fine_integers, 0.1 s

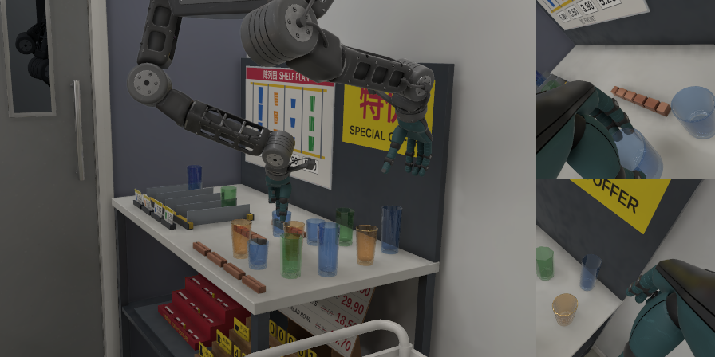R 194 -284 270, -13 20 -97, 99 -2 -14, 96, tips 15 -12 123, 21 106 124, 4 106 125, -13 107 122. L 226 74 90, 0 0 -100, -76 -65 0, 44, tips 16 -16 124, 23 -75 126, 6 -75 125, -10 -41 57. Base. Camera -1003 -910 519, 75 63 -20, 65 -76 1
19442,-28376,26952,-20826,-20158,-687,9600,1496,-1204,12306,2111,10566,12424,395,10634,12532,-1254,10670,12162,22574,7421,9042,28566,-13056,51,4422,1556,-1582,12433,2347,-7461,12558,594,-7547,12537,-987,-4097,5715,0,0,0

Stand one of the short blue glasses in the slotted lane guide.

19445,-28368,26953,-20827,-20158,-694,9600,1492,-1200,12307,2112,10562,12425,393,10631,12533,-1256,10666,12164,23332,9401,11467,28538,-13116,63,2935,1667,-3321,12138,2265,-6623,12433,564,-6557,12296,-986,-4138,5676,11,17,2
